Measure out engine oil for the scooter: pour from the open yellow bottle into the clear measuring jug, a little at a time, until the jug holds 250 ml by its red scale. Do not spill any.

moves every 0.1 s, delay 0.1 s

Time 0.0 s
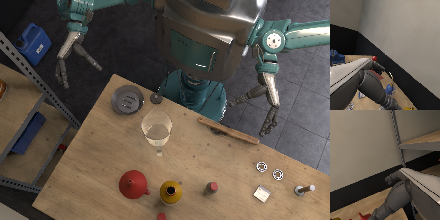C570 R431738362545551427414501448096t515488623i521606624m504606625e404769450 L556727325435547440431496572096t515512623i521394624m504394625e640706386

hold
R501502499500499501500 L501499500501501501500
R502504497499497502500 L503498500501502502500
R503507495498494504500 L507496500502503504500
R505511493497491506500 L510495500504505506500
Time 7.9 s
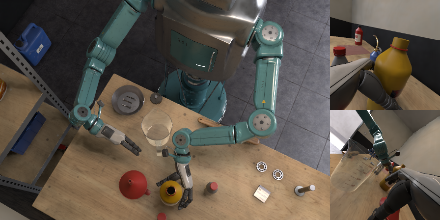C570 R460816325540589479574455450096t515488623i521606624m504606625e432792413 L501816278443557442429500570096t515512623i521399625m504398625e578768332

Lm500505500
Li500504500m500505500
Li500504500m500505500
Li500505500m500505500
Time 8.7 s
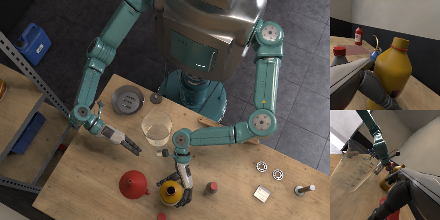C570 R460816325540589479574455450096t515488623i521606624m504606625e432792413 L501816278443557442429500570088t515512623i521410625m504410625e578768332

Li500505500m500505500
Li500505500m500501500
L500500500t500485504i500505500m500502500
Lt500474504i500511499m500506499
Lt501466504i500517499m500510499
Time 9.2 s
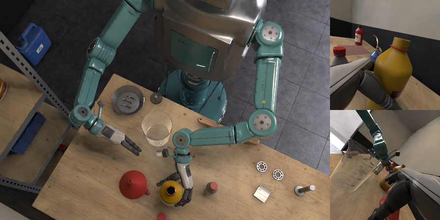C570 R460816325540589479574455450096t515488623i521606624m504606625e432792413 L501816277443557442429501570082t515511623i521415625m504413625e578768332

Lt501472503i499520498m500512498
Lt501478502i499521498m500513498
hold
hold
L500496499
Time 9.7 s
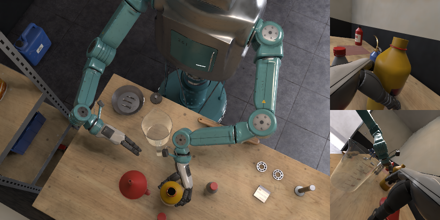C570 R460816325540589479574455450096t515488623i521606624m504606625e432792413 L501816278443557441429501570073t515501626i521414626m504412626e578768332

L500491499e500490499
L500482500e500481497
L500475503500501499500e502479497
L502472507499502497500
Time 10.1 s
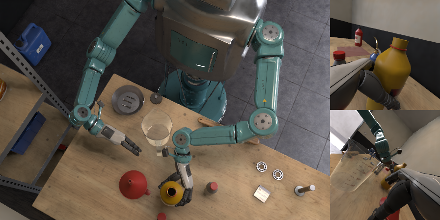C570 R460816325540589479574455450096t515488623i521606624m504606625e432792413 L501812278443557442429501571073t514501626i521414626m504412626e578764332

L503472510498503494500
L505477515498505491500
L506482519497506489500
L507488523496507487500
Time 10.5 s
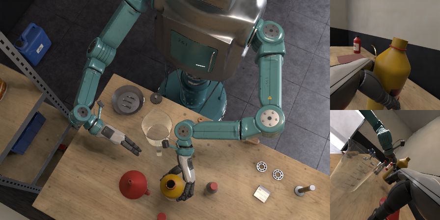C570 R460816325540589479574455450096t515488623i521606624m504606625e432792413 L503802283446562443434510574073t514501626i521414626m504412626e581757331

L507493525496508485500
L508495526496508484500
L508495527496508484500t501480502
L508495527495508484500e495481502
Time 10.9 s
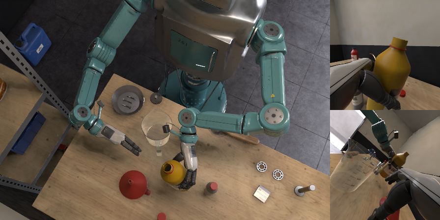C570 R460816325540589479574455450096t515488623i521606624m504606625e432792413 L507799293454570445447528580073t515501626i520414626m504413626e583752331

L508495527495508484500e491477503
L507495527496508483500e492479503
L507496527496508483500e492483503
L507495527496508484500
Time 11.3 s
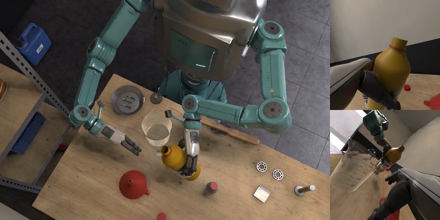C570 R460816325540589479574455450096t515488623i521606624m504606625e432791413 L510798305464576445466544583073t515502626i520414626m504413626e581744332

L508495528496508484500
Re499500500 L507495526496508484500e488483505
L507496525496508485500e484477508
L506496522497507487500e486479508
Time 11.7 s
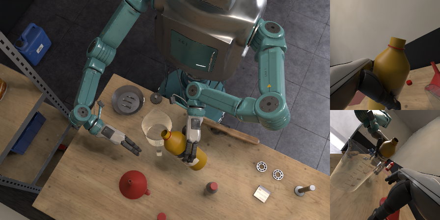C570 R460816325540589479574455450096t515488623i521606624m504606625e432791413 L514797316476579444487555583073t515502626i520415626m504413626e577738333

L505496517497505490500e486484508
L503497512498503492500e489486506
L502498508499502495500e489489507
L501499505t498480502
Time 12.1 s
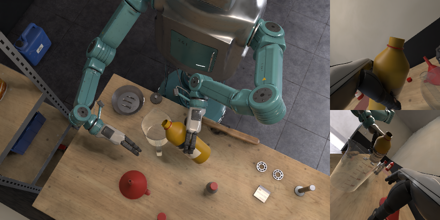C570 R460816325540589479574455450096t515488623i521606624m504606625e432791413 L516796323483580443501559581073t516502626i520415626m504414626e571730336

L501499502500500499500
hold
L500498500500500499500
hold
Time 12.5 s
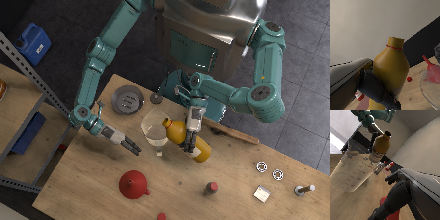C570 R460816325540589479574455450096t515488623i521606624m504606625e432791413 L516796323483580442502559581073t515502626i520415626m504414626e570729337

hold
L500498500499502493500
L499498500498504487500
L500498498498505484500
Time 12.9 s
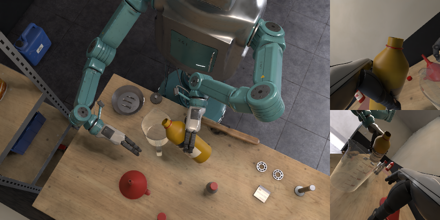C570 R460816325540589479574455450096t515488623i521606624m504606625e432791413 L516796323488581442508559580073t515502626i521415626m504414626e569728337

L502499496498506484500
L502498496498506484500
L501497497498506484500
L500496497497505484500
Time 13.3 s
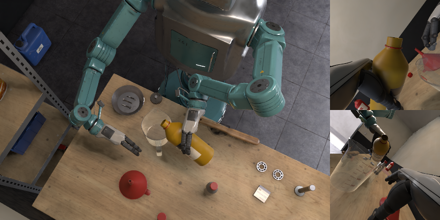C570 R460816325540589479574455450096t515488623i521606624m504606625e432791413 L517796321502580440528557577073t515502626i521415626m504414626e568723340

L500496497496503485500
L500496499496502488500t501473501i500519498m500510498
L500495500496501492500e495501502
L500495501496500494500e498505498
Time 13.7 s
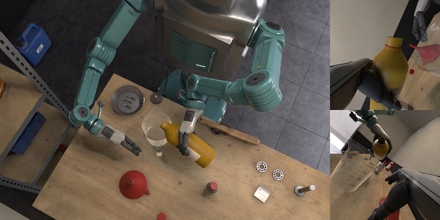C570 R460816325540589479574455450096t515488623i521606624m504606625e432791413 L518795320514576436543554573072t516501626i521415626m504414626e565719342

L500496501496500495500e497506498
L500496501497500497500
L500497501498500498500
hold
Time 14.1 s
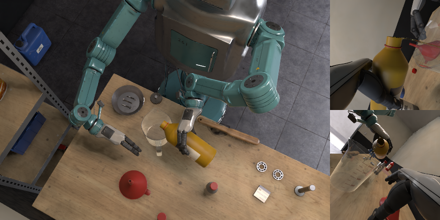C570 R460816325540589479574455450096t515488623i521606624m504606625e432791413 L518793320519571432546554570072t517501626i521415626m504414626e564721342

hold
hold
hold
L499498501500500499500
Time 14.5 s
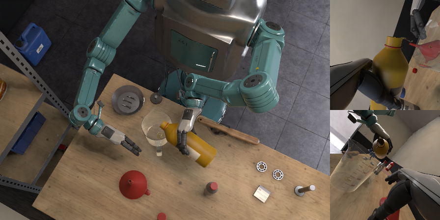C570 R460816325540589479574455450096t515488623i521606624m504606625e432791413 L518793320519571432546554570072t517501626i521415626m504414626e563721342

L499498501499500498500
L500497501
L500497501499500499500
L500498501499500499500
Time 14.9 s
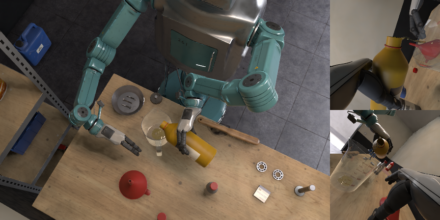C570 R460816325540589479574455450096t515488623i521606624m504606625e432791413 L518793320521570431547554569072t517501626i521415626m504414626e563721342

L499498501499500498500
L500498500499500498500
L500497500499500499500
L500498501499500499500
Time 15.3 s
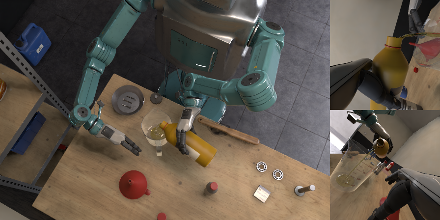C570 R460816325540589479574455450096t515488623i521606624m504606625e432791413 L518793320522568430549554569072t517501626i521415626m504414626e562721343

L500498501499500499500
L500498501
hold
hold
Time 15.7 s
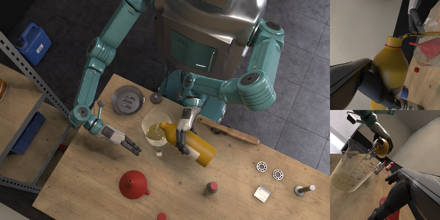C570 R460816325540589479574455450096t515488623i521606624m504606625e432791413 L518792320523567430549554568072t517501626i521415626m504414626e561721343

hold
hold
hold
L500499501500500499500
